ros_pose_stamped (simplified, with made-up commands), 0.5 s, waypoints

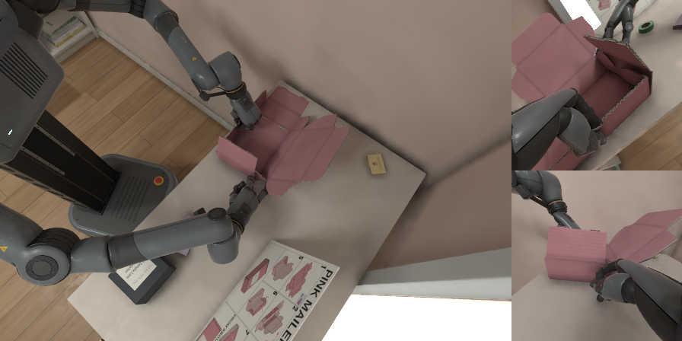R 611 -1 26, -34 43 -83, 58 80 18, 0, tips 35 77 94, 29 106 122, 6 58 124, -22 142 100. L 568 221 37, -14 5 -99, -88 46 15, 0, tips 16 -29 123, 23 -44 122, 6 -42 122, -13 -48 121. Base. Camera 724 -257 878, -8 37 -92, 97 25 1
right_pose: {position: {x: 0.6114, y: -0.0014, z: 0.0256}, orientation: {x: -0.272, y: -0.918, z: -0.166, w: 0.237}}
right_gripper: {position: 0.0000}
right_thumb: {thumb_x: 0.0354, thumb_y: 0.0773, thumb_z: 0.0944}
right_index: {index_x: 0.0291, index_y: 0.1064, index_z: 0.1219}
right_middle: {middle_x: 0.0056, middle_y: 0.0578, middle_z: 0.1244}
right_ring: {ring_x: -0.0216, ring_y: 0.1420, ring_z: 0.0996}
left_pose: {position: {x: 0.5685, y: 0.2213, z: 0.0372}, orientation: {x: 0.519, y: -0.852, z: -0.058, w: 0.045}}
left_gripper: {position: 0.0000}
left_thumb: {thumb_x: 0.0162, thumb_y: -0.0293, thumb_z: 0.1229}
left_index: {index_x: 0.0232, index_y: -0.0436, index_z: 0.1225}
left_middle: {middle_x: 0.0056, middle_y: -0.0422, middle_z: 0.1224}
left_ring: {ring_x: -0.0126, ring_y: -0.0478, ring_z: 0.1213}
base: {forward: 0.0000, left: 0.0000, turn_left: 0.000}

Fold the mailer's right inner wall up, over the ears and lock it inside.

right_pose: {position: {x: 0.5975, y: 0.0046, z: 0.0333}, orientation: {x: -0.240, y: -0.929, z: -0.159, w: 0.234}}
right_thumb: {thumb_x: 0.0354, thumb_y: 0.0776, thumb_z: 0.0950}
right_index: {index_x: 0.0293, index_y: 0.1088, index_z: 0.1205}
right_middle: {middle_x: 0.0056, middle_y: 0.0575, middle_z: 0.1240}
right_ring: {ring_x: -0.0211, ring_y: 0.1413, ring_z: 0.1000}
left_pose: {position: {x: 0.5676, y: 0.2215, z: 0.0321}, orientation: {x: 0.518, y: -0.852, z: -0.060, w: 0.047}}
left_gripper: {position: 0.0006}
left_thumb: {thumb_x: 0.0187, thumb_y: -0.0568, thumb_z: 0.1122}
left_index: {index_x: 0.0223, index_y: -0.0284, index_z: 0.1148}
left_middle: {middle_x: 0.0056, middle_y: -0.0396, middle_z: 0.1207}
left_ring: {ring_x: -0.0128, ring_y: -0.0478, ring_z: 0.1213}
